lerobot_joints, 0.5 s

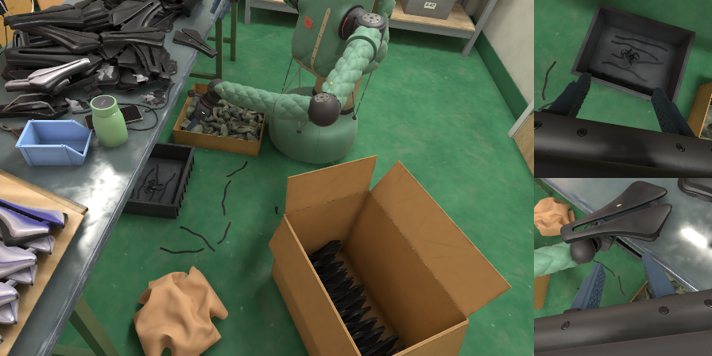R joints 139 49 -114 137 -96 71 -97, 598 -143 837, 60 5 -80, 8 -100 0, 50. L joints 83 30 -104 104 43 -57 55, 820 -29 434, 56 -23 -79, -56 -82 -15, 80. Torso joints 258. Camera 1424 1138 1506, -47 -49 -73, -78 61 9
{"right_j1.pos": 138.7, "right_j2.pos": 49.1, "right_j3.pos": -114.0, "right_j4.pos": 137.0, "right_j5.pos": -96.2, "right_j6.pos": 71.3, "right_j7.pos": -96.5, "right_grip.pos": 45, "left_j1.pos": 83.1, "left_j2.pos": 29.8, "left_j3.pos": -103.6, "left_j4.pos": 104.5, "left_j5.pos": 42.9, "left_j6.pos": -56.8, "left_j7.pos": 55.2, "left_grip.pos": 72, "t1.pos": 258.4}

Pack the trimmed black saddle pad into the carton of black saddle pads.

{"right_j1.pos": 138.7, "right_j2.pos": 49.1, "right_j3.pos": -114.0, "right_j4.pos": 137.0, "right_j5.pos": -96.2, "right_j6.pos": 71.3, "right_j7.pos": -96.5, "right_grip.pos": 45, "left_j1.pos": 90.6, "left_j2.pos": 38.5, "left_j3.pos": -101.8, "left_j4.pos": 115.4, "left_j5.pos": 55.4, "left_j6.pos": -53.9, "left_j7.pos": 42.5, "left_grip.pos": 72, "t1.pos": 258.4}
